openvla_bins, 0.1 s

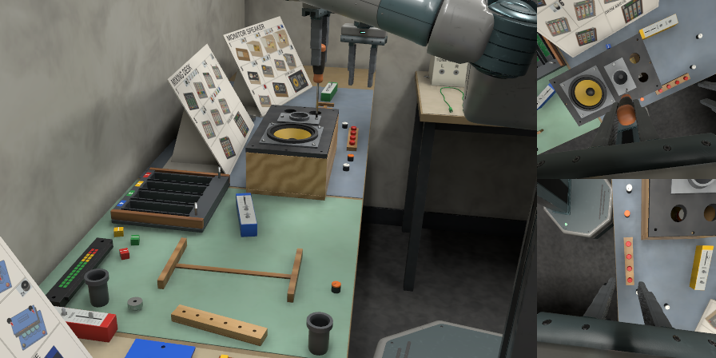R 276 -292 1793, -1 91 42, -94 -16 31, 46. L 133 -315 1568, 0 90 43, 47 -38 80, 29. Base. Camera 1451, 1 -91 -42

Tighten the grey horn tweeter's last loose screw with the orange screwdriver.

128 128 128 128 128 128 92 128 128 128 128 128 128 0 128 128 128
